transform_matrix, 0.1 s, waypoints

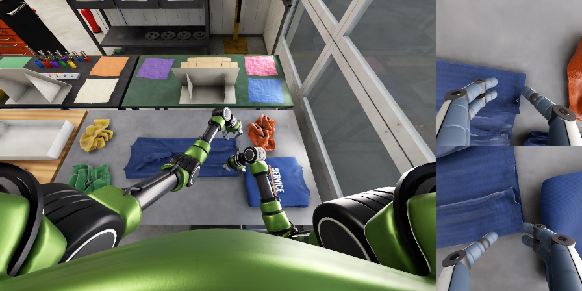R 378 -88 853, 0 0 -100, -8 -100 0, 40, tips 0 -29 145, 12 28 147, -12 28 147. L 598 -87 852, 0 0 -100, 7 -100 0, 40, tips 0 29 145, 12 -28 147, -12 -28 147. Base. Head 0 62. Camera 99 -2 1683, 47 0 -88, 0 -100 0
right matrix: 0.997 -0.077 0.003 0.378 -0.077 -0.997 -0.002 -0.088 0.003 0.002 -1.000 0.853; gripper: 0.040; thumb: 0.000 -0.029 0.145; index: 0.012 0.028 0.147; middle: -0.012 0.028 0.147
left matrix: 0.998 0.070 0.001 0.598 0.070 -0.998 0.004 -0.087 0.002 -0.004 -1.000 0.852; gripper: 0.040; thumb: 0.000 0.029 0.145; index: 0.012 -0.028 0.147; middle: -0.012 -0.028 0.147
base: 0.000 0.000 0.000
head: -0.001 1.083

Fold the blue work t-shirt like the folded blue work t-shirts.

right matrix: 0.997 -0.076 0.001 0.377 -0.076 -0.997 0.000 -0.088 0.001 0.000 -1.000 0.853; index: 0.012 0.028 0.146
left matrix: 0.998 0.069 0.003 0.598 0.069 -0.998 0.001 -0.087 0.003 -0.001 -1.000 0.852
head: 0.002 1.083
